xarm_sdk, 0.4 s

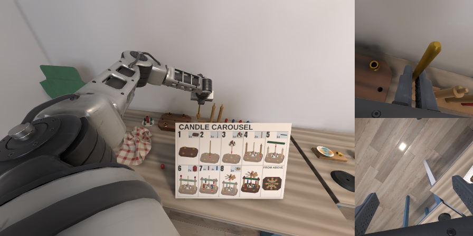R 300 -300 486, 0 0 -100, 0 100 0, 110. L 616 486 189, 52 48 -71, 68 -73 0, 7. Base. Head 50 37. Camera 95 67 558, 51 61 -60, 77 -64 0
right.set_servo_cartesian([300.2, -299.7, 486.2, 179.9, 0.0, -180.0])
right.set_gripper_position(850)
left.set_servo_cartesian([616.0, 485.7, 189.3, -179.7, -45.0, 42.8])
left.set_gripper_position(52)
base.move(0.0, 0.0, 0.0)
head.move(50.3, 37.2)

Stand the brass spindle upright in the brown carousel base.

right.set_servo_cartesian([300.1, -299.4, 486.6, 180.0, 0.0, -180.0])
left.set_servo_cartesian([549.0, 552.2, 188.3, -179.8, -45.0, 27.9])
left.set_gripper_position(1)
base.move(-0.1, 0.0, 0.0)
